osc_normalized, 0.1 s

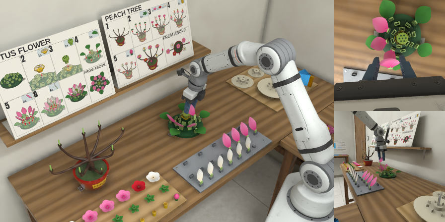R 641 -180 148, 16 0 -99, -9 -100 -1, 43. Camera 59 990 1188, 40 -67 -63, -86 -52 1

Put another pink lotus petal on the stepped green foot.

[0.150, -0.050, -0.012, -0.002, -0.005, 0.044, 0.25]
